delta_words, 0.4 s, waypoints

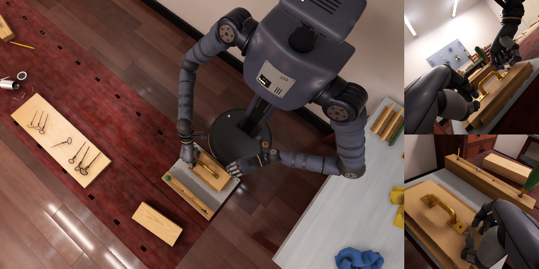R -16 1171 193, 40 91 -14, -33 0 -94, 10, tips 18 29 106, 18 64 108, 6 44 74, -10 40 66, -22 39 60. L 149 1137 149, -64 74 -20, 71 67 22, 2, tips 15 -38 124, 21 -55 125, 4 -55 125, -12 -56 121, -28 -58 109. Base. Camera 2089, 1 96 27, 100 -1 0

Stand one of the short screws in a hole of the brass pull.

R down 11 near 1 L right 0 B500500500
